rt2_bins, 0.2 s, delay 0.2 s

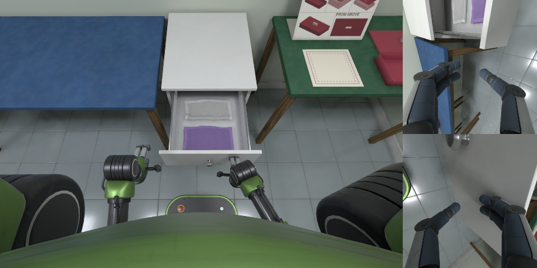R 327 -149 707, 63 0 -78, 78 -1 63, 35, tips 0 -27 146, 12 26 147, -12 26 147. L 323 222 872, 69 0 -72, -72 1 -69, 35, tips 0 27 145, 12 -25 146, -12 -25 146. Base. Head 0 66. Camera 89 0 1610, 41 0 -91, 0 -100 0

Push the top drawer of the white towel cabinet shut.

0 143 128 127 128 121 128 178 128 128 128 128 128 128 128 128 128 128 128 128 128 128 128 185 128 128 128 128 128 128 128 128 128 128 128 128 128 128
